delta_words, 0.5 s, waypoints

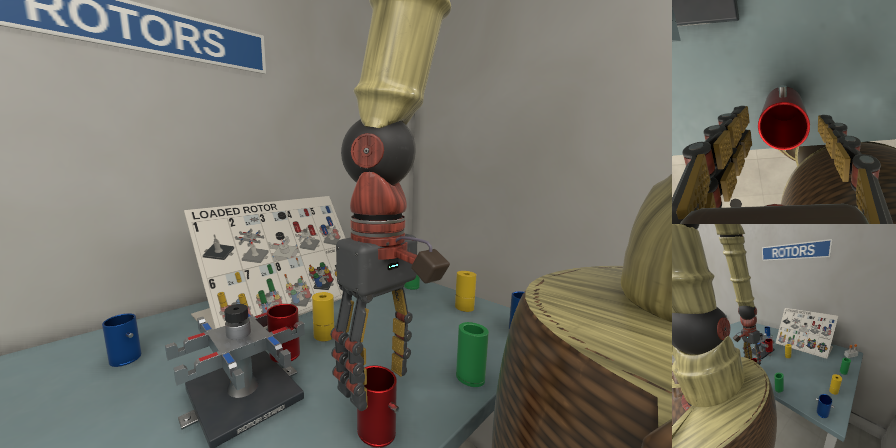R 47 260 351, 0 100 0, 81 0 58, 70. Base. Camera 349, 0 18 98, 100 2 0

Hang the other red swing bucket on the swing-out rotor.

R down 1 away 1 tipaway 0 close 24 B500500500
